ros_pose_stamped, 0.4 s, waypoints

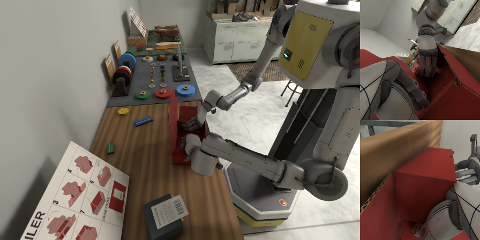R 588 -9 38, 85 -3 -52, 4 100 0, 0, tips 17 43 133, 25 57 136, 6 55 134, -11 53 131. L 593 179 78, 33 -39 -86, 9 92 -39, 39, tips 10 1 134, 24 -52 134, 7 -56 135, -11 -52 131. Base. Camera 636 709 715, -2 -76 -65, -100 5 -2
right_pose: {position: {x: 0.5879, y: -0.0090, z: 0.0383}, orientation: {x: 0.016, y: 0.872, z: -0.010, w: 0.488}}
right_gripper: {position: 0.0000}
right_thumb: {thumb_x: 0.0175, thumb_y: 0.0434, thumb_z: 0.1328}
right_index: {index_x: 0.0248, index_y: 0.0571, index_z: 0.1358}
right_middle: {middle_x: 0.0056, middle_y: 0.0551, middle_z: 0.1344}
right_ring: {ring_x: -0.0115, ring_y: 0.0533, ring_z: 0.1306}
left_pose: {position: {x: 0.5934, y: 0.1789, z: 0.0784}, orientation: {x: 0.010, y: 0.964, z: -0.202, w: 0.174}}
left_gripper: {position: 0.0389}
left_thumb: {thumb_x: 0.0101, thumb_y: 0.0015, thumb_z: 0.1341}
left_index: {index_x: 0.0239, index_y: -0.0516, index_z: 0.1344}
left_middle: {middle_x: 0.0067, middle_y: -0.0557, middle_z: 0.1345}
left_ring: {ring_x: -0.0115, ring_y: -0.0516, ring_z: 0.1312}
base: {forward: 0.0000, left: 0.0000, turn_left: 0.000}

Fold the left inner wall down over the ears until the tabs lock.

right_pose: {position: {x: 0.5887, y: -0.0098, z: 0.0314}, orientation: {x: 0.011, y: 0.866, z: -0.008, w: 0.500}}
right_thumb: {thumb_x: 0.0215, thumb_y: 0.0764, thumb_z: 0.1148}
right_index: {index_x: 0.0199, index_y: 0.0342, index_z: 0.1244}
right_middle: {middle_x: 0.0057, middle_y: 0.0468, middle_z: 0.1296}
right_ring: {ring_x: -0.0112, ring_y: 0.0477, ring_z: 0.1277}
left_pose: {position: {x: 0.6030, y: 0.1790, z: 0.0626}, orientation: {x: 0.021, y: 0.969, z: -0.130, w: 0.207}}
left_gripper: {position: 0.0336}
left_thumb: {thumb_x: 0.0095, thumb_y: -0.0045, thumb_z: 0.1351}
left_index: {index_x: 0.0241, index_y: -0.0516, index_z: 0.1342}
left_middle: {middle_x: 0.0067, middle_y: -0.0554, middle_z: 0.1349}
base: {forward: 0.0000, left: 0.0001, turn_left: 0.000}
